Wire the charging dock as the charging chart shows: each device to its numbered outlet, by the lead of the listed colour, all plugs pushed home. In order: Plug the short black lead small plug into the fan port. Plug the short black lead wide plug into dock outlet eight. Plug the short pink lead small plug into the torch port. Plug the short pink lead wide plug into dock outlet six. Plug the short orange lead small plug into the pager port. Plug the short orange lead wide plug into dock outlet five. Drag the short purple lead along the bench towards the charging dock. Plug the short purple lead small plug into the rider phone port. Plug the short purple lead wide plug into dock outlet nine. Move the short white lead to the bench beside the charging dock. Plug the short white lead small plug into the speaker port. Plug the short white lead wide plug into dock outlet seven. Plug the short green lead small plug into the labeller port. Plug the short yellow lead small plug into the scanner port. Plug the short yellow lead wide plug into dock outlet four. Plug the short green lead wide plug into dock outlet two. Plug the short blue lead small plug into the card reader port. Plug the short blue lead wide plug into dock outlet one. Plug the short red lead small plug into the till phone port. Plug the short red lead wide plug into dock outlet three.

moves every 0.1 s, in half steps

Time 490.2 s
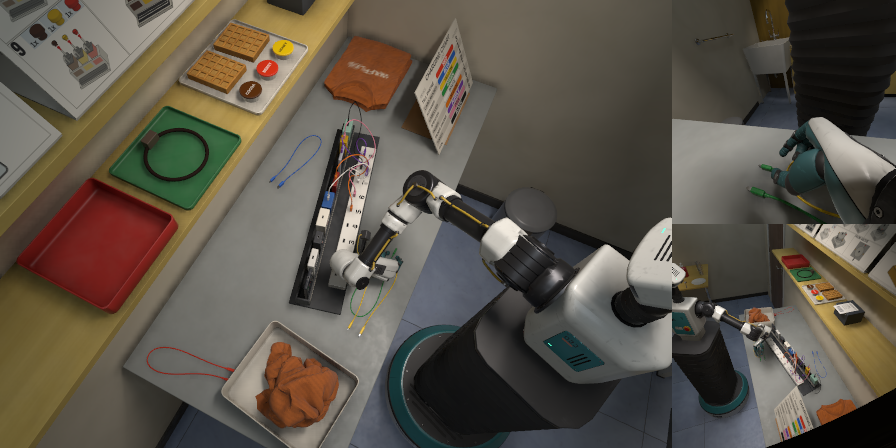C563 R554828390534571562588500453010t515529625i515564625m507544574r490541566l478539560e567744400

R519538534
R510534518
R505520503
hold
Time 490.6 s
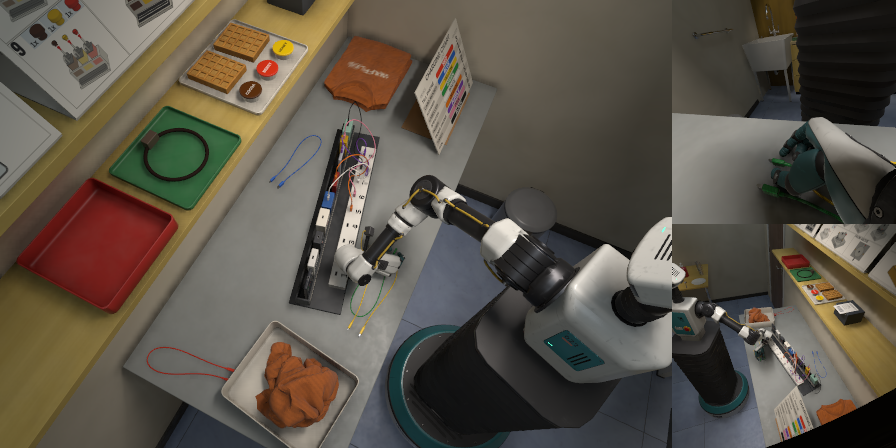C563 R557835395534571562588500452010t516529625i515564625m507544574r490541566l478539560e572750399

R500498497
hold
Rt498501500
hold
Ri499501501
Rt497501500
Rt497500499
R500498497t498506500i500495500
R500496497497502500500t499506500i500494500
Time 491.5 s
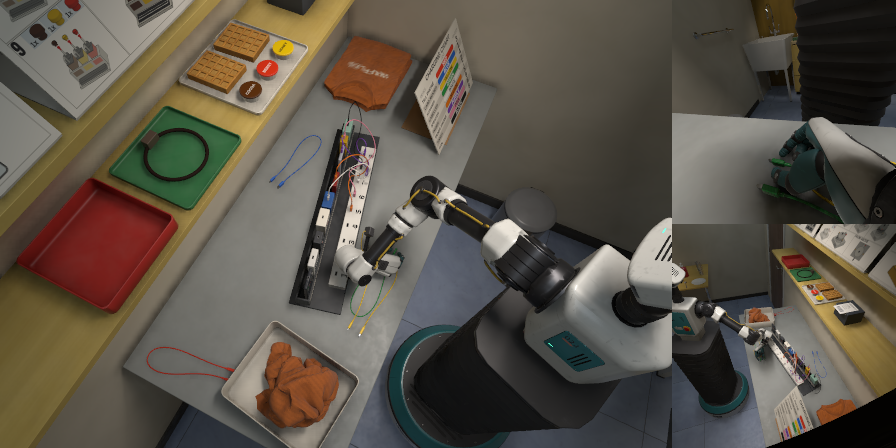C563 R557834395533571562588500452009t515530624i515563626m507543574r490541566l478539560e572750399

R499496496i501493500
Rt499506500i501493500
Rt499506500i501493500
Rt499506499i501494499
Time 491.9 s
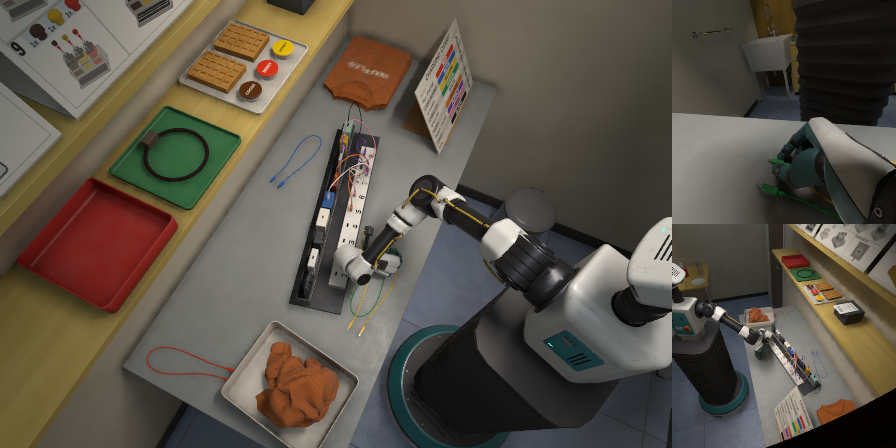C563 R557834395534572561587500451000t516536625i516556626m506543574r490541566l478539560e571750399

Rt499504498
Rt499508497i501492497m500500499r500500499l500500499
Rt500510496i502490496m500500497r500500497l501500497
Rt500507498i501494498
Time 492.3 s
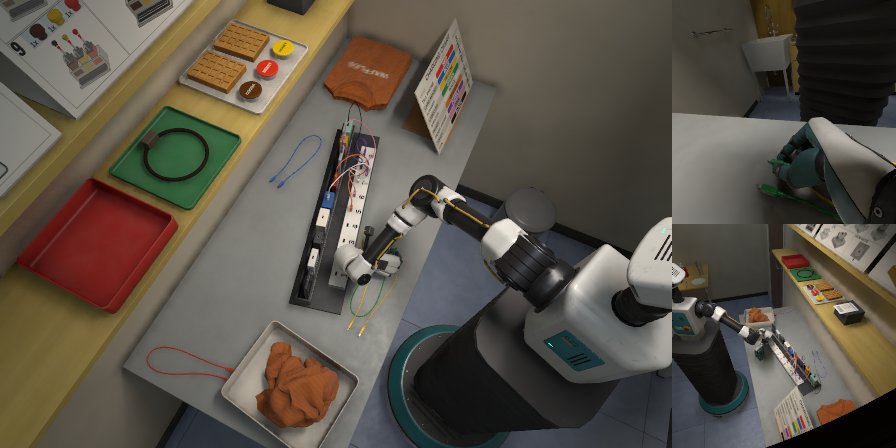C563 R557834395534572561587500451000t516537625i516554626m506544573r490541565l479539559e571750399

Rm500500497r500500497
Rm500500497r500500497l500500498
Ri501493498m500500497l500500498
hold
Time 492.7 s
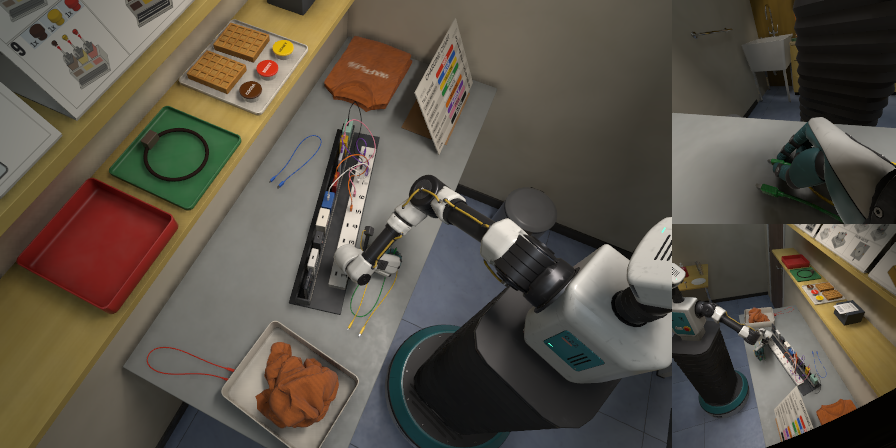C563 R557834395534572561587500451000t516537625i516555626m507544569r490540561l479539555e571750399

Rm500500498r500501498l500501498
hold
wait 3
R499496499
hold
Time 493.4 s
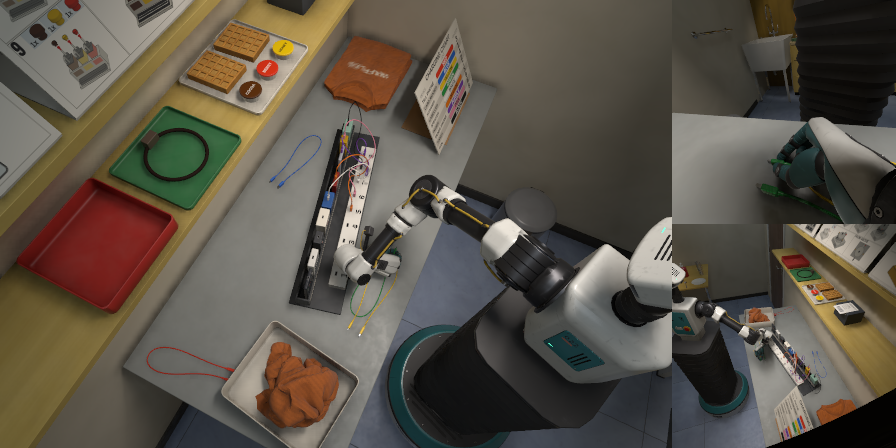C563 R557834395534572561587500451000t516537625i516555626m507544567r490541559l479540554e571750399

hold
hold
R486470481507508502500
R467446463514516501500
R452434449518520502500t501507498i501492497
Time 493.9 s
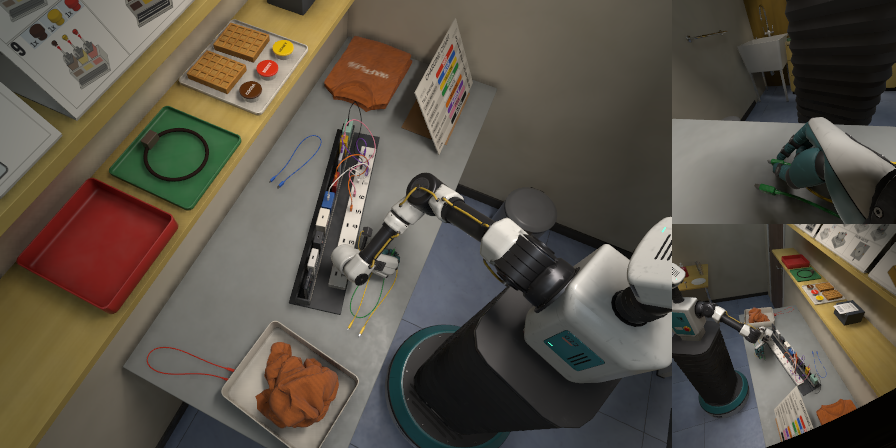C563 R554830392536570562585503447000t516537625i516555626m507544567r490541559l479540554e568747399

R449438443517522504500t501509498i501491497m500501499r499501499l500500499
R448440439514522509500t501507498i501493498m500501498l500501499
R448444436511524512500
R449448433509524513500
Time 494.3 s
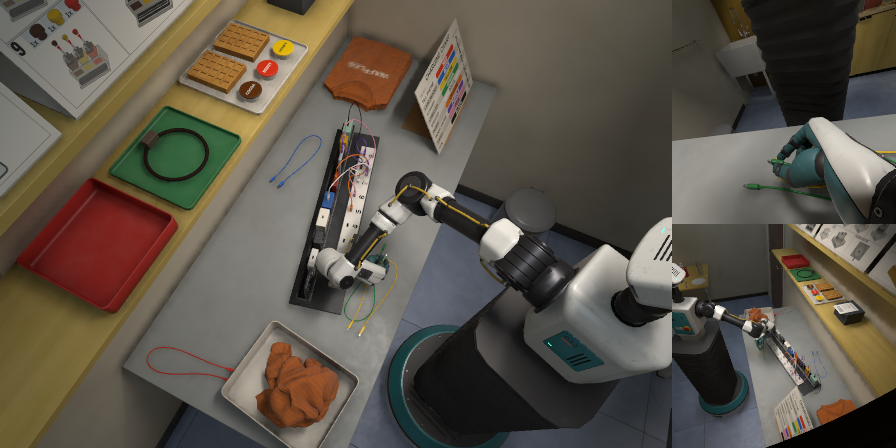C563 R544818380542566563576512436000t516537625i516555626m507545566r490542558l478541553e560741396

R449452431506524513500t501507498i501491497
R450456429504524513500i501492497
R450458429501526516500m500500501
R450460426499528517500t501507498i501494498
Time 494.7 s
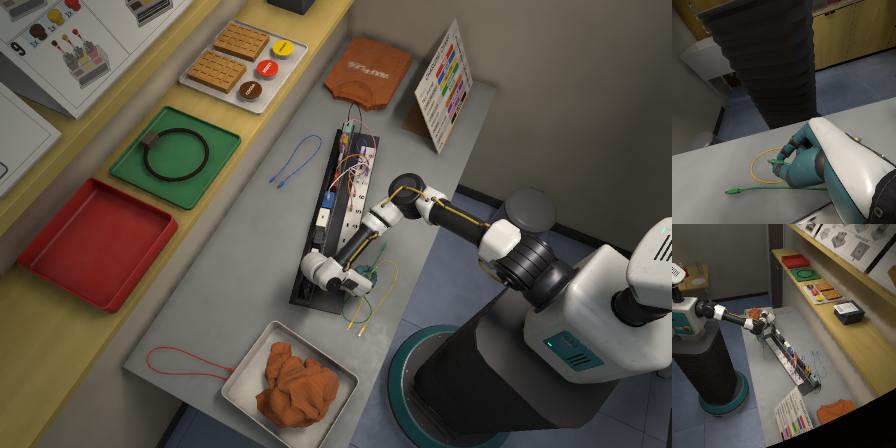C563 R533810366546568557562521424000t516537625i516554626m507545565r490542558l478541553e554740393

R452462425498528515500t501508497i501492497
R455464422495530515500t501507498i501493498m500500499
R455466422494532514500
R455466422491532514500t501508498i501491497
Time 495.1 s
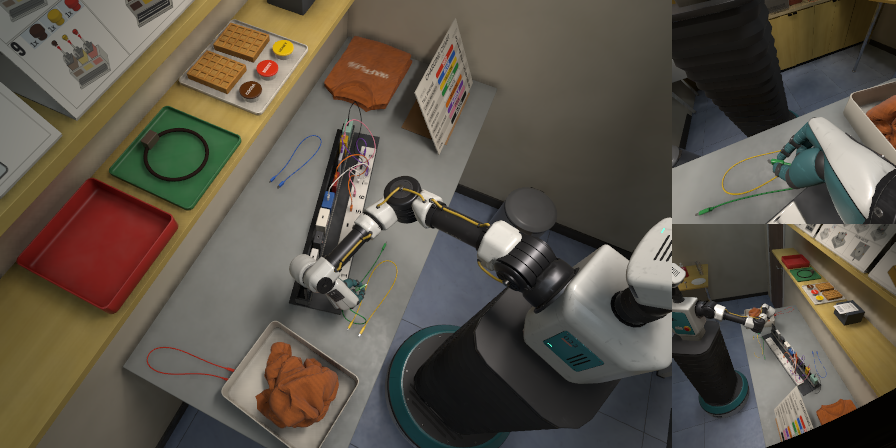C563 R524803351549574546543525413000t516537625i516555626m507545565r490542558l478541553e551739390

R455468422488532511500t501507498i501492497r500500499
R458468423487532509500t501508498i501491497
R459468421488532508500t501510497i501491497m500500499l500500499
R461468420487532506500t502511496i502489496r500501499
